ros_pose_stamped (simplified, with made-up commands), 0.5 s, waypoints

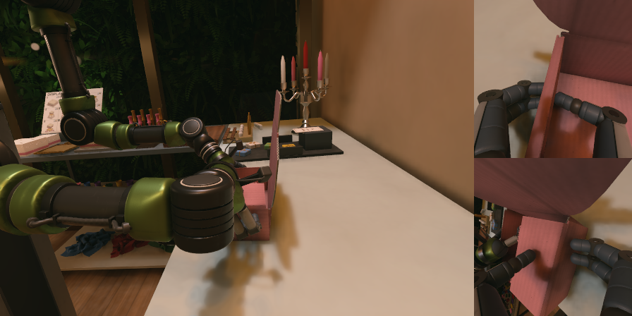R 566 -80 73, 28 67 -68, 26 -74 -62, 47, tips 0 -33 129, 12 32 131, -12 32 131. L 586 135 16, 70 7 -71, 5 -100 -5, 8, tips 0 10 124, 12 -14 129, -12 -16 129. Base. Camera 579 -550 331, -4 95 -31, 100 2 -8
right_pose: {position: {x: 0.5660, y: -0.0802, z: 0.0728}, orientation: {x: -0.915, y: -0.071, z: -0.182, w: 0.353}}
right_gripper: {position: 0.0475}
right_thumb: {thumb_x: 0.0000, thumb_y: -0.0328, thumb_z: 0.1294}
right_index: {index_x: 0.0115, index_y: 0.0317, index_z: 0.1305}
right_middle: {middle_x: -0.0115, middle_y: 0.0318, middle_z: 0.1310}
left_pose: {position: {x: 0.5864, y: 0.1348, z: 0.0162}, orientation: {x: -0.924, y: -0.015, z: -0.381, w: 0.032}}
left_gripper: {position: 0.0077}
left_thumb: {thumb_x: 0.0000, thumb_y: 0.0098, thumb_z: 0.1240}
left_index: {index_x: 0.0115, index_y: -0.0144, index_z: 0.1287}
left_middle: {middle_x: -0.0115, middle_y: -0.0157, middle_z: 0.1287}
base: {forward: 0.0000, left: 0.0000, turn_left: 0.000}

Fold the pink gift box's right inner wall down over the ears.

right_pose: {position: {x: 0.5782, y: -0.0759, z: 0.0577}, orientation: {x: -0.941, y: -0.058, z: -0.242, w: 0.227}}
right_gripper: {position: 0.0409}
right_thumb: {thumb_x: 0.0000, thumb_y: -0.0307, thumb_z: 0.1299}
right_index: {index_x: 0.0115, index_y: 0.0291, index_z: 0.1308}
right_middle: {middle_x: -0.0115, middle_y: 0.0293, middle_z: 0.1308}
left_pose: {position: {x: 0.5865, y: 0.1343, z: 0.0163}, orientation: {x: -0.923, y: -0.016, z: -0.383, w: 0.034}}
left_gripper: {position: 0.0050}
left_thumb: {thumb_x: 0.0000, thumb_y: 0.0093, thumb_z: 0.1242}
left_index: {index_x: 0.0115, index_y: -0.0124, index_z: 0.1277}
left_middle: {middle_x: -0.0115, middle_y: -0.0135, middle_z: 0.1283}
base: {forward: -0.0002, left: 0.0000, turn_left: 0.000}
